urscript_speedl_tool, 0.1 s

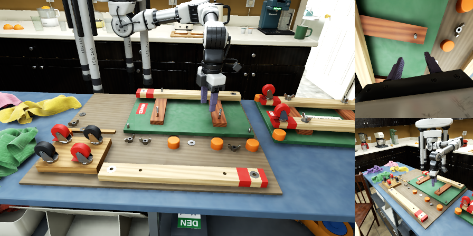R 115 356 659, 0 100 0, 35 0 -94, 55. Base. Camera 1263, 1 54 84, 100 -2 0

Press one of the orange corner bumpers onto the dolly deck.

speedl(in_tool([-0.054, 0.231, 0.013, 0.04, -0.02, -0.51]), a=5)
rq_move(129)
set_base([0.000, 0.000, 0.00])
